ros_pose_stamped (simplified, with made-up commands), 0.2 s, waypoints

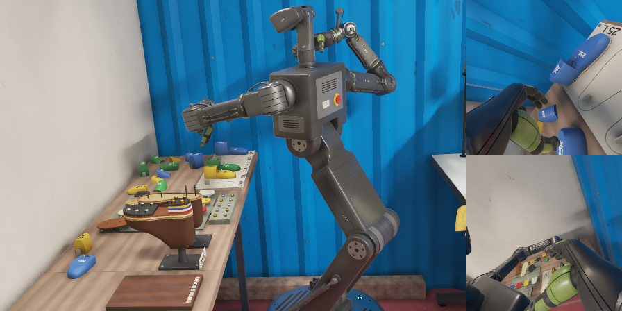R 131 -208 485, -11 91 -40, 98 16 8, 96, tips 15 -12 123, 21 106 124, 4 106 125, -13 107 122, -28 104 102. L 603 -36 95, 33 18 -93, -49 87 0, 62, tips 15 -8 124, 23 -85 125, 6 -85 126, -10 -40 67, -22 -39 60. Base. Camera -925 1642 694, 60 -74 -29, -79 -61 -9
right_pose: {position: {x: 0.1310, y: -0.2076, z: 0.4854}, orientation: {x: -0.526, y: -0.651, z: -0.381, w: 0.392}}
right_gripper: {position: 0.0960}
right_thumb: {thumb_x: 0.0150, thumb_y: -0.0121, thumb_z: 0.1231}
right_index: {index_x: 0.0211, index_y: 0.1057, index_z: 0.1242}
right_middle: {middle_x: 0.0040, middle_y: 0.1063, middle_z: 0.1253}
right_ring: {ring_x: -0.0125, ring_y: 0.1067, ring_z: 0.1216}
right_little: {little_x: -0.0281, little_y: 0.1044, little_z: 0.1022}
left_pose: {position: {x: 0.6034, y: -0.0358, z: 0.0947}, orientation: {x: -0.250, y: 0.949, z: 0.047, w: 0.185}}
left_gripper: {position: 0.0621}
left_thumb: {thumb_x: 0.0150, thumb_y: -0.0082, thumb_z: 0.1242}
left_index: {index_x: 0.0234, index_y: -0.0854, index_z: 0.1252}
left_middle: {middle_x: 0.0061, middle_y: -0.0852, middle_z: 0.1256}
left_ring: {ring_x: -0.0099, ring_y: -0.0401, ring_z: 0.0665}
left_little: {little_x: -0.0216, little_y: -0.0391, little_z: 0.0599}
base: {forward: 0.0000, left: 0.0000, turn_left: 0.000}

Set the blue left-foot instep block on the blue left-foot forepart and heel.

right_pose: {position: {x: 0.1307, y: -0.2076, z: 0.4854}, orientation: {x: -0.526, y: -0.651, z: -0.381, w: 0.392}}
right_thumb: {thumb_x: 0.0149, thumb_y: -0.0120, thumb_z: 0.1231}
left_pose: {position: {x: 0.6204, y: 0.0155, z: 0.0893}, orientation: {x: -0.270, y: 0.946, z: 0.051, w: 0.171}}
left_gripper: {position: 0.0619}
left_thumb: {thumb_x: 0.0149, thumb_y: -0.0085, thumb_z: 0.1242}
left_index: {index_x: 0.0235, index_y: -0.0852, index_z: 0.1252}
left_middle: {middle_x: 0.0061, middle_y: -0.0851, middle_z: 0.1256}
left_ring: {ring_x: -0.0099, ring_y: -0.0400, ring_z: 0.0670}
left_little: {little_x: -0.0215, little_y: -0.0391, little_z: 0.0600}
base: {forward: -0.0001, left: 0.0000, turn_left: 0.000}
